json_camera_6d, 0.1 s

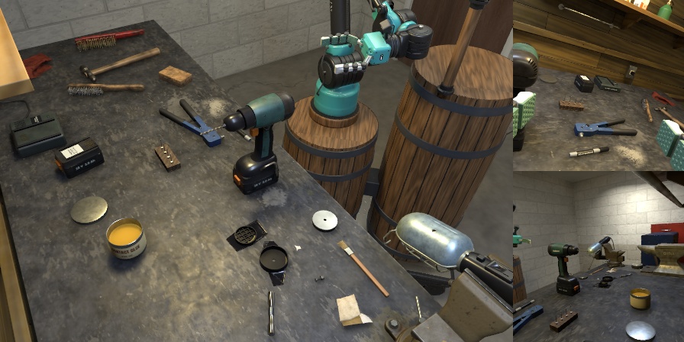R 193 -314 1131, -98 17 -8, -18 -76 63, 116. Camera 829, 1 -72 -69
{"arm": {"position": [0.193, -0.314, 1.131], "rotation": [-0.041, -0.632, -0.774, -0.183, -0.757, 0.628], "gripper": 0.116}}

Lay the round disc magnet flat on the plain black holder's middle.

{"arm": {"position": [0.192, -0.314, 1.131], "rotation": [-0.041, -0.632, -0.774, -0.183, -0.757, 0.628], "gripper": 0.086}}
